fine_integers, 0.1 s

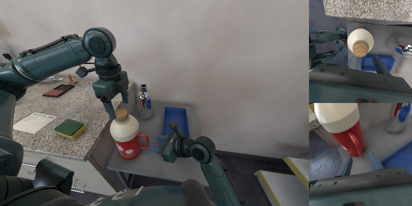R 352 102 130, 20 79 -58, 97 -25 -1, 51. L 349 240 307, 1 0 -100, 100 1 1, 76. Base. Head 18 38. Camera 111 26 555, 75 24 -62, 31 -95 0
35224,10214,13026,-18838,-14461,-9632,5057,34919,24005,30723,22107,22228,76,7600,0,0,0,3134,6625

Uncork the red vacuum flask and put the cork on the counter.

35869,13142,11722,-18565,-14700,-9613,4029,34858,24196,28223,22108,22218,65,7600,-4,-10,1,3125,6626
